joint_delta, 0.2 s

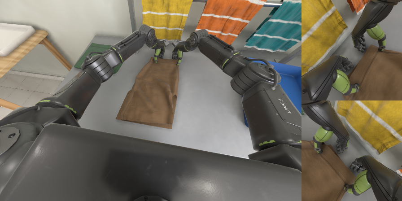R joints 77 13 -83 48 75 -51 14, 674 -59 17, -9 6 -99, 92 39 -6, 51, tips 15 13 124, 21 79 125, 4 80 125, -13 80 121, -28 83 110. L joints 69 11 -62 50 57 -59 11, 670 57 17, -8 -4 -100, -92 40 5, 51, tips 15 -13 124, 21 -80 125, 4 -80 125, -13 -80 122, -28 -82 109. Torso joints 335. Base. Head 10 62. Camera 86 11 505, 46 8 -88, 17 -98 0

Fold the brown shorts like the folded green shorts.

R496498500496502501495485t501514498i499494499m500497499r500495500l500494500 L497499499496501502498485t501486499i500507499m500503500r500505500l501505500 B500500500
